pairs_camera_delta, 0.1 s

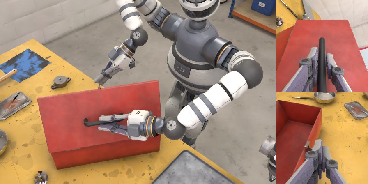R -152 -49 1189, -68 70 21, -45 -63 63, 0. L -106 98 967, -92 -4 39, -10 -94 -33, 14. Camera 993, -1 -71 -71

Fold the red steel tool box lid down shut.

R: position x=+0 y=+0 z=+0 grip=+1 | L: position x=-4 y=-11 z=+15 rotation rx=-9.0 ry=+1.8 rz=-1.0 grip=-13
